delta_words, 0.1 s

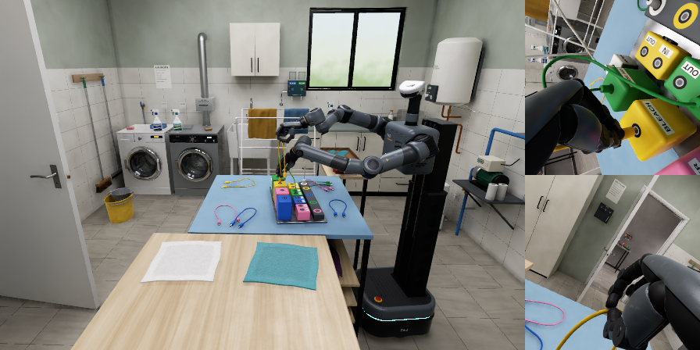R 94 372 1535, -43 90 -7, -89 -42 16, 0, tips 16 37 109, 24 50 109, 6 45 63, -14 43 56. L 107 567 1576, -52 82 -23, 15 -17 -97, 0, tips 14 -42 124, 23 -47 124, 6 -52 125, -13 -47 121. Base. Camera 736, 0 34 94, 100 0 0

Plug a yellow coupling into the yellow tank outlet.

R left 1 open 1t502507496i500494496m500500500r500500500 L down 2 tipaway 0t506477491i499509496m500508496r499500500 B500500500
